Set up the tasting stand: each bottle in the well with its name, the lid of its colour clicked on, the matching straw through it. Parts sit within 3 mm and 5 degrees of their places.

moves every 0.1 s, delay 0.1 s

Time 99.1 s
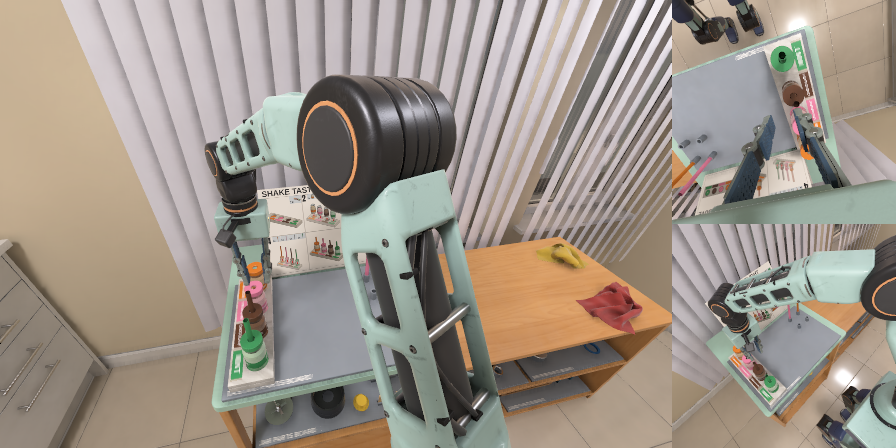C535 R455615369499600500401499485033e507517303

R543495530
R542498529
R543499530
R544501530
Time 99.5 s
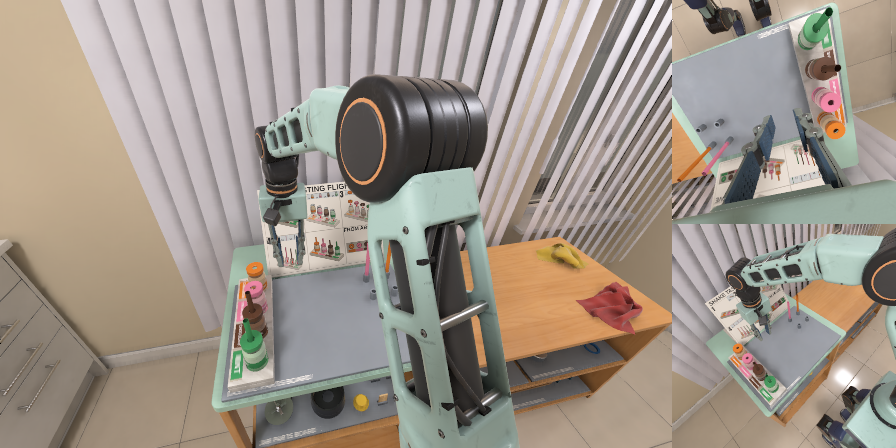C535 R472613380499600499401499484033e512518306

R542501529
R542502529
R543503530
R543505530
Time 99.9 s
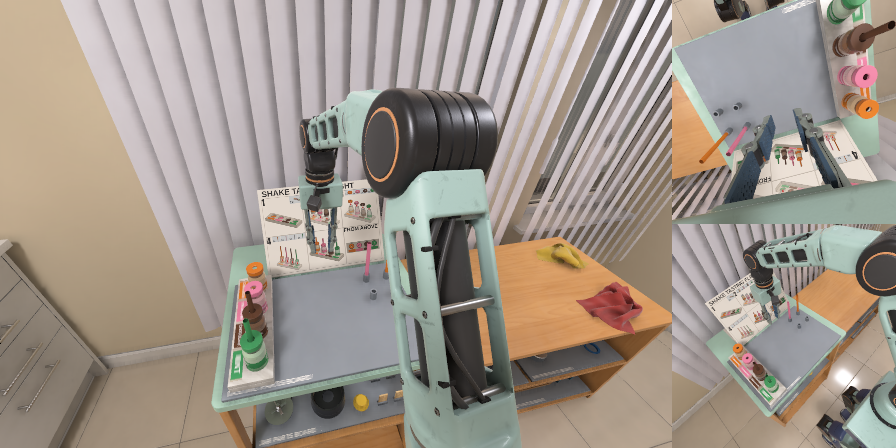C535 R493614395499600499401499484033e519523314

R542505530
R542506529
R542507529
R538508527
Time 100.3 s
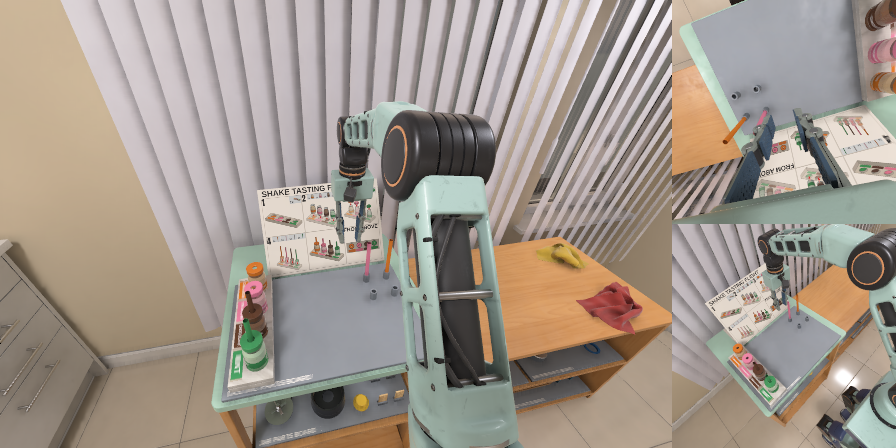C535 R509616406499600499401499484033e523528321

R533509523
R524510516
R514509510
R506505505
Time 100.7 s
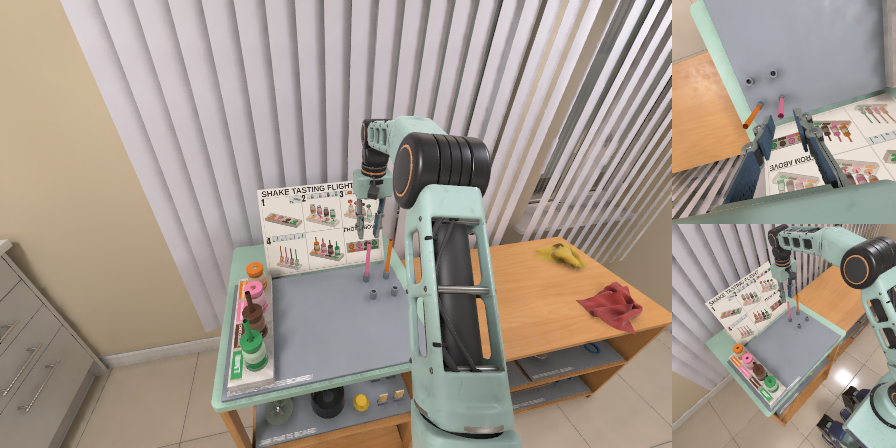C535 R522621415499600499401499485033e529537329

R501501501
hold
hold
R500511500
